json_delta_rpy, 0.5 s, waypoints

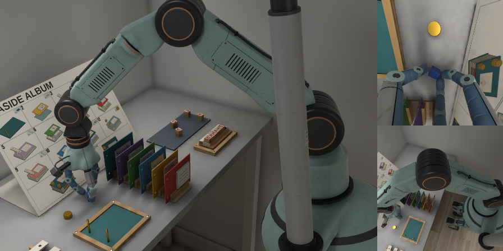R 472 264 24, 0 -1 -100, 92 -40 0, 23, tips 0 -36 147, 10 6 147, -10 6 146. Base. Camera -342 894 779, 52 -70 -49, -81 -58 -2

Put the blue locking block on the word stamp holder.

{"arm": {"position": {"x": 0.0, "y": -0.1, "z": -1.0}, "rotation": {"roll": 0.1, "pitch": 0.4, "yaw": 0.3}, "grip": 0.11, "thumb": {"thumb_x": 0.0, "thumb_y": 6.8, "thumb_z": 0.0}, "index": {"index_x": -2.0, "index_y": -1.0, "index_z": 0.0}, "middle": {"middle_x": 2.0, "middle_y": -1.0, "middle_z": 0.0}}, "base": {"forward": -0.6, "left": 0.0, "turn_left": 0.0}}
